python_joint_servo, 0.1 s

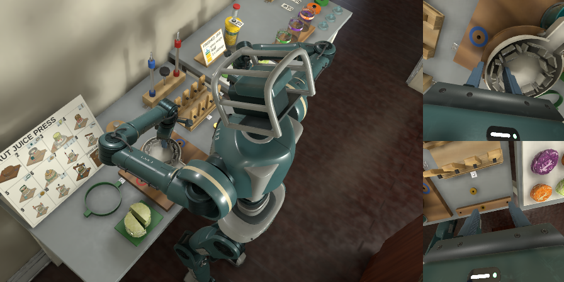R joints 98 93 -101 135 -93 89 43, 289 -356 203, -1 -1 -100, -1 -100 1, 64. L joints 85 10 -107 97 -98 72 -69, 385 -21 94, 1 0 -100, -37 93 -1, 43. Torso joints 449. Base. Camera -175 659 1395, 26 -50 -82, -80 -59 11
right.servo_j([1.712, 1.622, -1.763, 2.356, -1.617, 1.553, 0.742])
right.gripper.move(0.064)
left.servo_j([1.492, 0.176, -1.874, 1.696, -1.704, 1.265, -1.204])
left.gripper.move(0.043)
torso.move(0.449)
base.move(0.000, 0.000, 0.000)

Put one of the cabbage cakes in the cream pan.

right.servo_j([1.712, 1.621, -1.762, 2.356, -1.618, 1.553, 0.743])
left.servo_j([1.529, 0.209, -1.851, 1.749, -1.677, 1.291, -1.204])
left.gripper.move(0.051)
